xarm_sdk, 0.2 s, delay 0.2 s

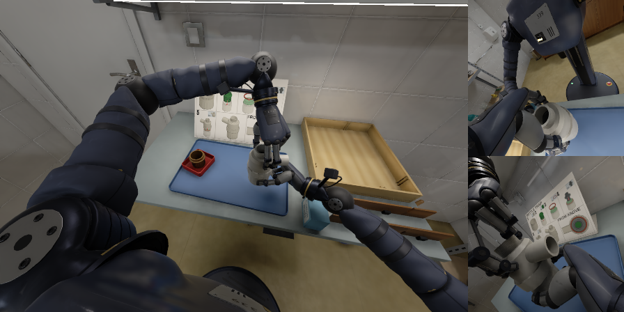R 435 103 121, -40 89 -24, 91 41 1, 60, tips 16 7 125, 23 83 125, 5 83 125, -10 42 56, -22 42 50. L 432 106 204, 0 0 -100, 72 70 0, 64, tips 19 -7 125, 23 -87 126, 5 -85 125, -10 -43 56, -22 -42 51. Camera 121 37 536, 60 31 -74, 46 -89 0
right.set_servo_cartesian([434.7, 103.0, 121.4, 177.3, -76.2, 116.9])
right.set_gripper_position(536)
right.move_thumb(15.8, 7.0, 124.8)
right.move_index(23.0, 82.5, 124.9)
right.move_middle(5.4, 82.6, 124.7)
right.move_ring(-10.0, 42.4, 56.0)
right.move_little(-21.7, 41.7, 50.4)
left.set_servo_cartesian([432.1, 105.9, 204.4, 179.9, 0.0, 134.1])
left.set_gripper_position(564)
left.move_thumb(19.0, -7.1, 124.6)
left.move_index(23.2, -86.6, 125.6)
left.move_middle(5.0, -85.1, 125.2)
left.move_ring(-9.8, -43.0, 55.6)
left.move_little(-21.9, -41.6, 50.7)

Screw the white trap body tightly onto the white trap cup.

right.set_servo_cartesian([433.9, 103.3, 122.2, 179.3, -76.2, 115.8])
right.set_gripper_position(407)
right.move_thumb(18.1, 47.1, 116.8)
right.move_index(21.7, 63.8, 122.8)
right.move_middle(5.2, 66.0, 121.8)
right.move_ring(-10.3, 41.8, 56.4)
right.move_little(-21.3, 41.8, 50.3)
left.set_servo_cartesian([432.1, 106.1, 204.4, 179.5, -0.3, 128.1])
left.set_gripper_position(434)
left.move_thumb(8.9, -45.2, 116.6)
left.move_index(22.9, -66.8, 123.6)
left.move_middle(7.0, -69.0, 122.2)
left.move_ring(-9.9, -43.2, 55.3)
left.move_little(-21.3, -41.5, 51.5)
